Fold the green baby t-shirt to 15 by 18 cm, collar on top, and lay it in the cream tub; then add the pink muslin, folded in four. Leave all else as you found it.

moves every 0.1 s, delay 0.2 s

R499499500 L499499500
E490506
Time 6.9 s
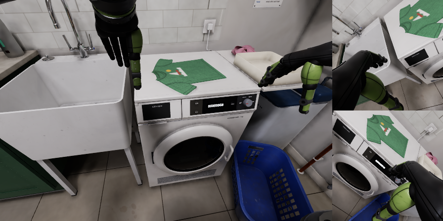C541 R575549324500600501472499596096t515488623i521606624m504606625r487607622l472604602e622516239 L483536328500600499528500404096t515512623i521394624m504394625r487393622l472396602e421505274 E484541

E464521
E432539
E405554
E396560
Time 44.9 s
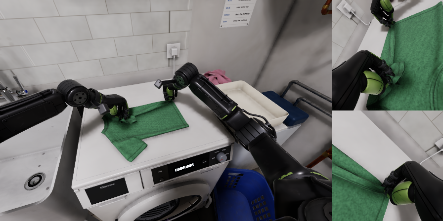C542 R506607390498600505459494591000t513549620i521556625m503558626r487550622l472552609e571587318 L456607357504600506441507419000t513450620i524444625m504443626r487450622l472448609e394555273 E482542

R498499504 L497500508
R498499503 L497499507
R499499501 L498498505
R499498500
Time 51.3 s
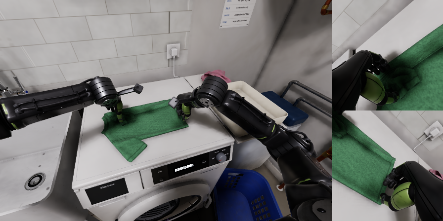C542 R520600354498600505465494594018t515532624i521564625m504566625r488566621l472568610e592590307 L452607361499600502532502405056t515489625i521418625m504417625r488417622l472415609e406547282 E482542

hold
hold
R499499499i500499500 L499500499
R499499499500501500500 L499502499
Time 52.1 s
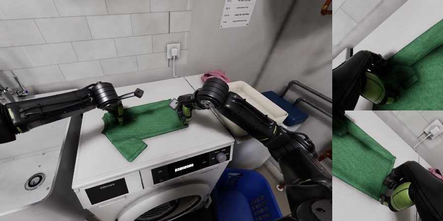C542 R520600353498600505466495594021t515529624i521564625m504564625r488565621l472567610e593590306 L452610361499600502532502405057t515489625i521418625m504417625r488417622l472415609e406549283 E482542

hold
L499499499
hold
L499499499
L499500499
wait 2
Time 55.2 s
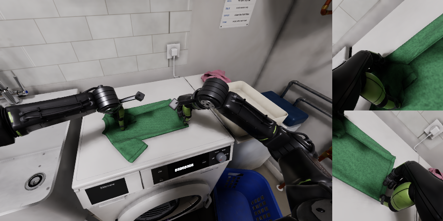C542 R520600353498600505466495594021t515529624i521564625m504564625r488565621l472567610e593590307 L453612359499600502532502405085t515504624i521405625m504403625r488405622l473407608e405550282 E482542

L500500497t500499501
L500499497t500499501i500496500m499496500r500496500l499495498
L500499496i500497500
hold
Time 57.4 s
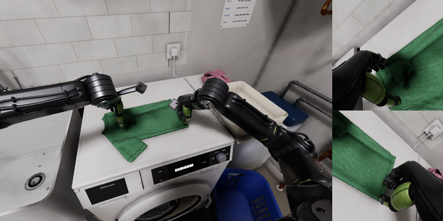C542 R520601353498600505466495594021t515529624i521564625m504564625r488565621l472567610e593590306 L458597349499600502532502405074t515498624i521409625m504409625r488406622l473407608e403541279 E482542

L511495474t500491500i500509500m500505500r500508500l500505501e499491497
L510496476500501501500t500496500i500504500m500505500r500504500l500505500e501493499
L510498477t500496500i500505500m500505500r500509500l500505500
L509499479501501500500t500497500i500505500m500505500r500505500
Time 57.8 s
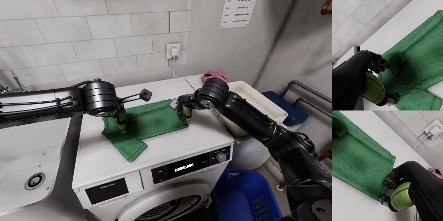C542 R520600353498600505466495594021t515529624i521564625m504564625r488565621l472567610e593590307 L463595338499600503530503405060t515491625i521416626m504414625r488414622l473414609e402538278 E482542

L508502481t500491500m500505500r500505500l500504500
L508504481500501500500t500496500i500505500m500505500r500505500l500504500
L508506481500502500500t500492500i500505500m500505500r500505500l500504500
L508507482t500496500i500505500m500505500r500506499l500504500
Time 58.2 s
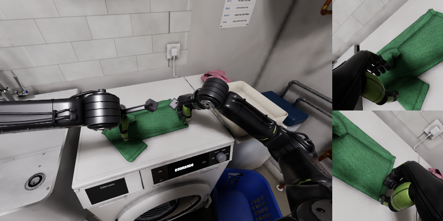C542 R520600353498600505466495594021t515529624i521564625m504564625r488565621l472567610e593590307 L467595329499600504529504404048t515484625i521422626m504421625r488421622l473419609e402537278 E482542

L508509482500501500500t500496500i500506500m500505500r500506499l500504500
L506509484t500496500i500506500m500505500r500505500l500504500
L505508487501501500500t500496500i500506500m500505500r500504500l500504500e504502503
L504506489t500495500i500506500m500505500r500505500l500504500
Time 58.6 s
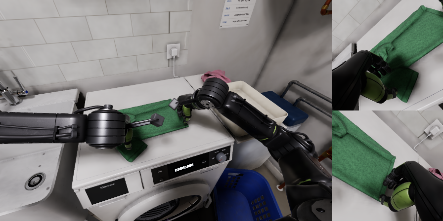C542 R520600353498600505466495594021t515529624i521564625m504564625r488565621l472567610e593590307 L471599321499600505527505404036t515479625i521429626m504427625r488429621l473425609e403539279 E482542

L503504491t500495500m500505500l500505500
L501502495t500495500m500504500r500503500l500505500
L500500498t500490498i500505499
Lt500499500i500501500m500501500
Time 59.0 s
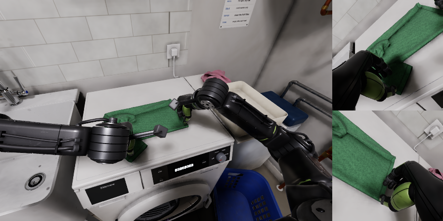C542 R520601353498600505466495594021t515529624i521564625m504564625r488565621l472567610e593590307 L472602318499600505526506404024t515474625i521435626m504433625r488434621l473430609e404540280 E482542

Lt500501500i500499500
L500500499
R499501499 L499502499
R499505499 L499505498
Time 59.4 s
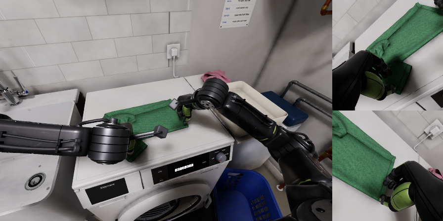C542 R520601353498600505466495594021t515529624i521564625m504564625r488565621l472567610e593590307 L472602317499600505526505404020t515471624i521436625m504435625r488435621l473433609e404540280 E482542

R499508500 L499507498
R500509500 L499509498
R499510500 L498510498
R499511500 L498511498
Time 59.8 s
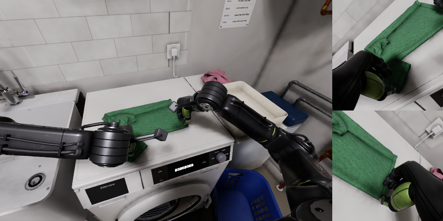C542 R520604353498600505466495594021t515529624i521564625m504564625r488565621l472567610e593591306 L472605317499600505526505404021t515471624i521436625m504435625r488435621l473433609e404542281 E482542

R499510500 L499511498
R499509500 L499509498
R499507500 L499507498
R499505500 L499505498
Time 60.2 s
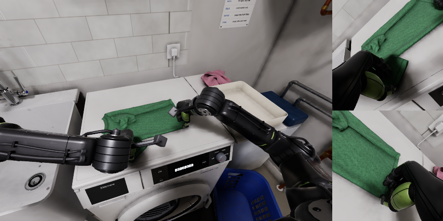C542 R520608354498600505466495594021t515529624i521564625m504564625r488565621l472567610e594593304 L472610317499600505526505404021t515471624i521436625m504435625r488435621l473433609e404545281 E482542

L499502499
hold
L499500499
R500499499 Lt499500500
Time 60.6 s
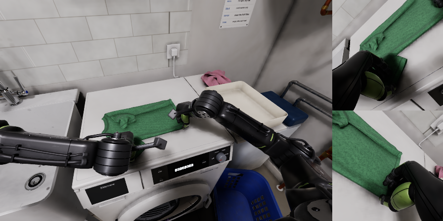C542 R519611354498600505466495594021t515529624i521564625m504564625r488565621l472567610e594594303 L472612317499600505526505404020t515471624i521436625m504435625r488435621l473433609e404547281 E482542

hold
R499500499 L499501499
R499500499 L499502499
hold
R500500499
Lt500501501
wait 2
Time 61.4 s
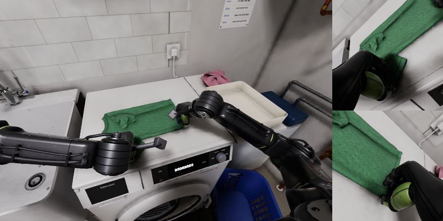C542 R519611354498600505466494594020t515529624i521564625m504564625r488565621l472567610e594594303 L472612317499600505526505404020t515470624i521436625m504435625r488435621l473433609e404547282 E482542

R499501499m500501500
Rr500496500l500496500
Rt500504500i500498500m500499500r500494500l500494500
Rt501509498i500495499m500497499
Rt501512497i500494498m500496499 Lt500502500
Rt500507498i500496499r500498500l501498500
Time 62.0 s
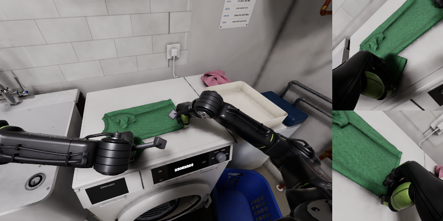C542 R519611354498600505466494594019t515530624i521563625m504564625r488561622l472563610e594594303 L472612317499600505526505404020t515470625i521436625m504435625r488435621l473433609e404547282 E482542

Rt499500500i500499500m500499500
Rt499495502i500502501m500501501l500498500
R500501499m500501501r500499500
R500502499t500496501r500499500
Rm500500501r500498500l500499500
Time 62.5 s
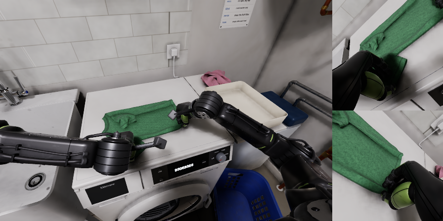C542 R519611354498600505466494594008t515537622i521559624m504561624r488558621l473560610e594594303 L472612317499600505526505404020t515471624i521436625m504435625r488435621l473433609e404547282 E482542

hold
Rt500497501
Rt500497501
Lt500499500i500501500r500506500l500506500
R499503499t500496501i500502501m500502501r500503500l500502500 Lt501490497i500505498m500503499
Rt500498501m500501501r500501500l500500499 L499502500t502480494i500511497m500505498
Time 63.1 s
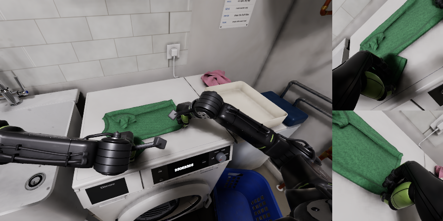C542 R519611355498600506466494594010t515535623i521560624m504560625r488556621l472559610e594594303 L472612317499600505526505404020t515471624i521436625m504435625r488435621l473433609e404547282 E482542

R499503500t500504499i500499500m500499500 L499501501t503470487i499516494m500508497
Rt501512497i500495498m500497499r500499500l500499500 Lt504471485i499516494m500509497l500501500
R499503500t502522492i500490496m500495498r500499500 L499499501i499516493m501508497r500502500l500502500e501496500
R499502500t503527487i499486494m500493497r500499500 Lt504476486i500518493l500503500
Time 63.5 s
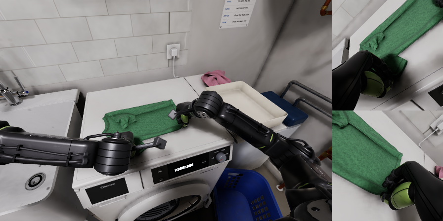C542 R519611355498600505466494594008t515536623i521559624m504559624r488557621l472559609e594594303 L472612317499600505526505404000t516456620i521442624m504442623r488441621l472439609e404548282 E482542

Rt503525487i499486495m500493498r500499500l500499500 L500499500t504476487i500519493m500504500r500503500l500503500
R499501500t504527484i499484493m500493497r500499500 L500499500t504476486i499520492m500503500r500503500l500503500
Rt505528484i500482493m500493497r500498500l500498500 Lt504480489i496519492m500505499r500503500l500503500
R499502500i500481492m501492497r500498500l500498500 L499500500t504481489i495519492m500507498r500503500l500503500
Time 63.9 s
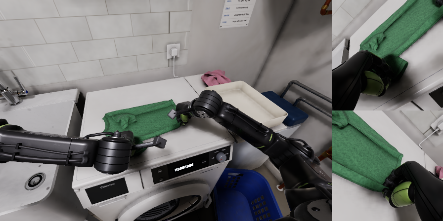C542 R519611355498600505466494594000t515545621i520557624m504555623r488556621l472558609e594594303 L472612318499600505526505404000t515448617i524443624m504446622r488444621l472442609e404546282 E482542

R499502500t505528484r500498500l501498500 L499500501t505482489i496519491r500503500
R499502500m501492497r500498500l501498500 Lt507482489i500522490l500502500
Rt503527484i492484493m500491497r500498500l500498500 Lt506481489m502508497r500502500
L499499499t504488493i497512495m501506497r500502500l500502500
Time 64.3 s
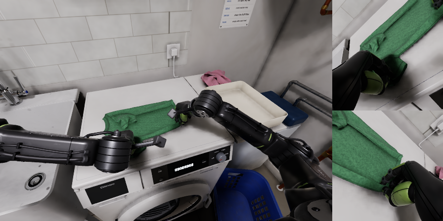C542 R519611356498600506466494594000t518547620i528554624m505554623r488554621l472556609e593594303 L471612319499600505526506404000t515442615i524448623m503447623r488447622l472445609e404546282 E482542

R499502499i493482492m500491496r500499500l500499500
Rt505527484i497480492r500499500l500499500 Lt501517510i500496503m500501502r500504500l500505500
Ri497479491r500499500 Li501497503m501502502r500504500
Rt506528483r500498500l500499500 Lt503516509i501499502m501503501
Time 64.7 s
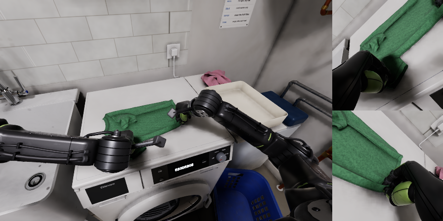C542 R519611356497600506466494594000t515548620i522556624m503553624r488552621l472554609e593594304 L471612318499600505526505404000t512440615i519452622m503448623r488450622l472447609e404546282 E482542

Ri500478490m502490496l500498500 Lt502513507i500503500m501505500
Li500505499l501500500
Li499505499
Ri497478490m501489495 Lt501511505
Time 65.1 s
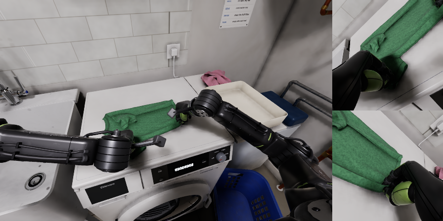C542 R519611356497600506466494594000t516548621i523557625m503554624r488550621l472552609e593594304 L471612319499600506526506404000t514442619i522448626m503450626r488453622l472451609e404546282 E482542

R499499499500500500500 L499499499t502506502i498508497m501505498
Rr500499500 Lt504491494i497517493m502509495
Rt505529482i498477489 Lt506478485i496524488m502513492
L500500499t506476484i495524488m502514492
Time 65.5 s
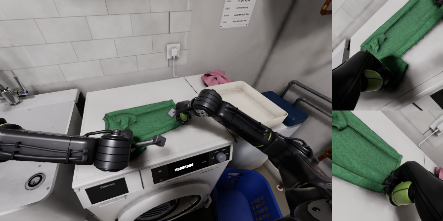C542 R519611356497600506466494594000t515548621i521556625m502553624r488550621l472551609e593594304 L471611319499600505526505404000t514444619i523448626m503451626r488453622l473451609e404546281 E482542

Li495521489m501513493
hold
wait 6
R500496500 L499494500
R500493500499500499500 L499489502
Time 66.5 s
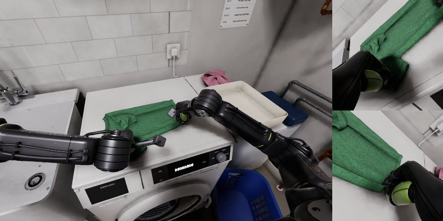C542 R519611356497600506466494594000t515548621i522556625m502553625r488549621l472551609e593594304 L471612319499600505526505404000t513441618i522452625m503452626r488453622l473451610e404546281 E482542

R499490501 L499486503
R499488501499500499500 L499485504
R499488501 L499486503
R499491500 L499489502t502506504i499503498m501502498r500498500l500499500
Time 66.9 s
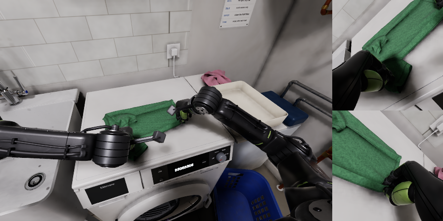C542 R519609356498600505466495594000t515548621i522556625m502553625r488549621l472551609e592593305 L471608320499600505526505404000t513441618i522453625m503452626r488453622l473451609e404544281 E482542

R499495499499500500500 L499493501t501508505i499501498m501499498r500496500l500496500
Lt501509505i500501497
Lt500506503i500504497m500502498
Lt500508503i500503499m500502499
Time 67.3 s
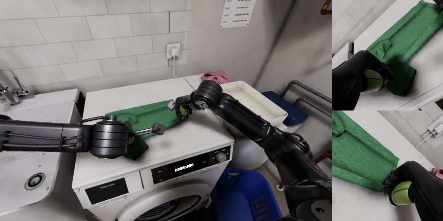C542 R519605357499600503466496594000t515548621i522556625m502553625r488549621l472551609e591592307 L471604321499600505526505404000t514442619i522451625m503450626r488451621l473450609e403542280 E482542

Lt499513505i500500501m500501500
Lt498513504i500500501
hold
Lt498512504i501500501
hold
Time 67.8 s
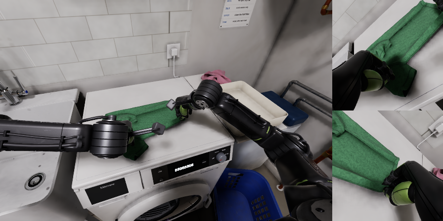C542 R519605357499600503466497594000t515548621i522556625m502553625r488549621l472551609e591592307 L471604321499600505526505404000t514443619i523451624m503450626r488449622l473447610e403542280 E482542

Lt497511504
hold
Lt497511503m500499500
Li501499500
Lt496510503i501499500
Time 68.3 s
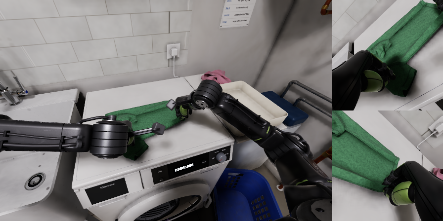C542 R519605357499600503466497594000t515548621i522556625m502553625r488549621l472551609e591592307 L471604321499600505526505404000t514444619i525451625m503451625r488449622l473447610e403542280 E482542

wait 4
Li501498501
hold
Lt495510503
Li501499500
hold
hold
Li501498501
hold
hold
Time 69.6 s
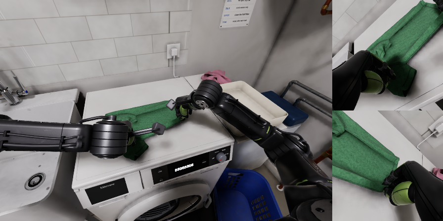C542 R519605357499600503466497594000t515548621i522556625m502553625r488549621l472551609e591592307 L471604321499600505526505404000t514446618i526451625m503451625r488449622l473447610e403542280 E482542

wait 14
Lm499498501
hold
hold
hold
hold
hold
Lt496509503i500498500r500499500l500499500
Lt495514503i501496501m499495501r500496500l500496500
L499499499500499500500t495521503i501489502m499489501r499491500l499491500
Lt495519504m499490502r500495500
L499500499500499500500t499516502i499488501m501488501r500493500l500491500
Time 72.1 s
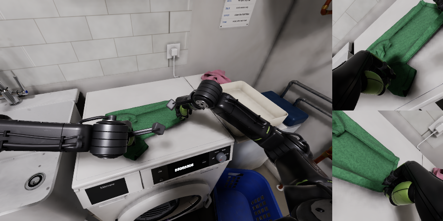C542 R519605357499600503466497594000t515548621i522556625m502553625r488549621l472551609e591592307 L471604321499600505526505404000t514452619i527448626m502450625r488447621l473445609e403542280 E482542

L499500499500498500500t501507501i498494499r500493500l501494500
L499500499t502508501i498492499m501491500r500490500l501492500
Lt502504501i498496499m501495499l500495500
L499500499t502507501i499493500m501494499r500492500l500493500
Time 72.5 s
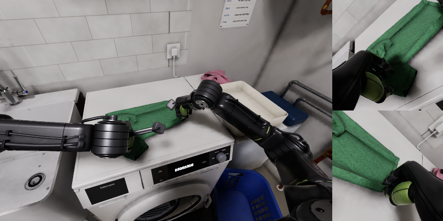C542 R519605357499600503466497594000t515548621i522556625m502553625r488549621l472551609e591592307 L471604321498600505528505404020t511471622i525436626m503436626r487437621l473434610e404542280 E482542

L499501499501499500500t502504501i498495500r500495500
L499502499i498497500m500497500
L500504499500500500500
L499507499t501500500
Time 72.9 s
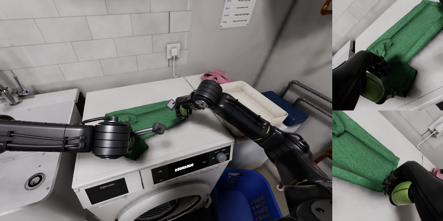C542 R519605357499600503466497594000t515548621i522556625m502553625r488549621l472551609e591592307 L471605321498600506529506405034t513478624i523428626m504429625r487428622l473427610e404542281 E482542

L499510499
L499511499t501500500i499500499e500505501
L500510498e500503501
L500508499
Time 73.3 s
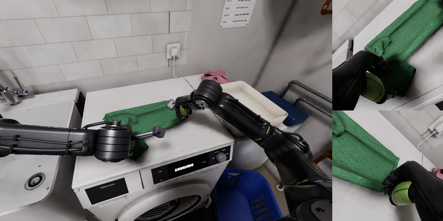C542 R519605357499600503466497594000t515548621i522556625m502553625r488549621l472551609e591592307 L470608321498600505529506404035t514478624i522428626m504428625r487428622l473426610e404545281 E482542

L500507499
hold
Lt501500501
Lt501498500i500501500m500501500r500505500l500505500
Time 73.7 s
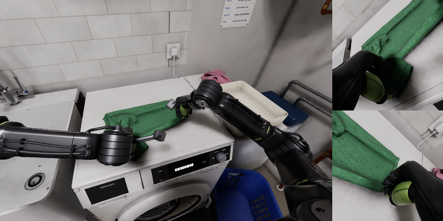C542 R519605357499600503466497594000t515548621i522556625m502553625r488549621l472551609e591592307 L471611321498600506529506404035t514478624i521428625m504428625r487428622l473426610e405546282 E482542

Lt502493499i500503499m500502499
Lt502490498i500505499m500504499r500505500
Lt502489498i500506499l500502500
L499501499t501491499i500505500m501503500r500502500l500502500
Lt500495499m500503500r500502500l500503500
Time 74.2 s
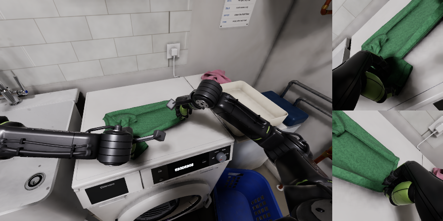C542 R519605357499600503466497594000t515548621i522556625m502553625r488549621l472551609e591592307 L471612321498600505529505404026t515472623i521431624m504430625r487433622l473431610e405546282 E482542

L499500499t500500501r500503500l500503500
Lt500502501m500502500r500504500l500504500
Lt499504501
L499500499t500500501i500502500m500502500r500502500
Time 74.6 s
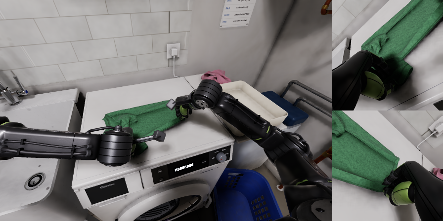C542 R519605357499600503466497594000t515548621i522556625m502553625r488549621l472551609e591592307 L470612321498600505529506404014t516464622i521436624m504434624r487436622l472434610e405546282 E482542

Ll500501500
L499500499t500496500i500503500m500503500r500501500
L498500500t500493498i499505499m500504499r500502500l500502500
Lt500493498i499505499m500504500r500503500l500503500
L499500500i500505499m500504499r500503500
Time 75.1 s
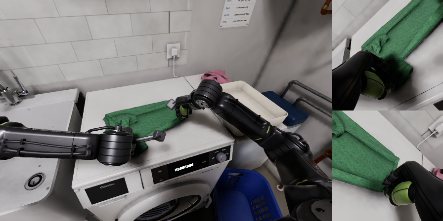C542 R519605357499600503466497594000t515548621i522556625m502553625r488549621l472551609e591592307 L470612322498600505529506404011t516463623i521438624m504437624r487439622l472437610e405546282 E482542

Lt500497499l500502500
Lt500497499i500503500m500502500r500502500l500502500
Lm500502500r500502500
Lt500496499i500503499l500502500
L499500500i500504499m500502500r500502500
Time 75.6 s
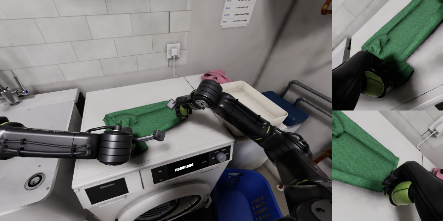C542 R519605357499600503466497594000t515548621i522556625m502553625r488549621l472551609e591592307 L470612322498600505529506404001t516458621i521443624m504442624r487443622l472441610e405546281 E482542

Lt501495499l500502500
hold
Li500504499m500502500r500501500
L499500500t501494498i500505499r500502500l500501500
hold
Lm500502500l501502500
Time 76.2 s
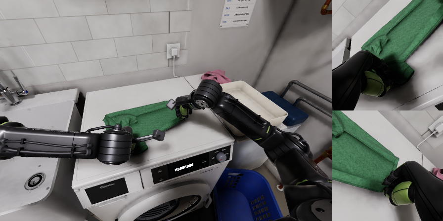C542 R519605357499600503466497594000t515548621i522556625m502553625r488549621l472551609e591592307 L470612322498600506529506404000t516457622i521443624m504444624r487445622l472444610e404546282 E482542

L499500499t501493498r500501500
Li499505498
Li499506498m500502499r500501500
Lt501492497l500501500
Lr500501500
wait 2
R500498500 L499496500
